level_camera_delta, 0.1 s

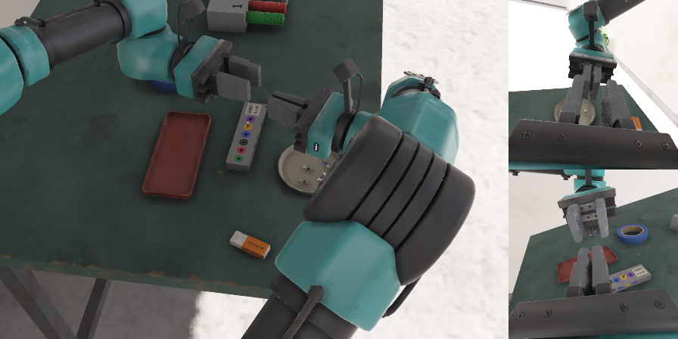R 18 651 637, -88 -1 47, 47 1 88, 4. L -28 622 661, 89 -2 -45, -45 0 -89, 26. Camera 804, -2 78 62, 100 3 0

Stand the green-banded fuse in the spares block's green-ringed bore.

R496499502501498500496 L500501500500500500500
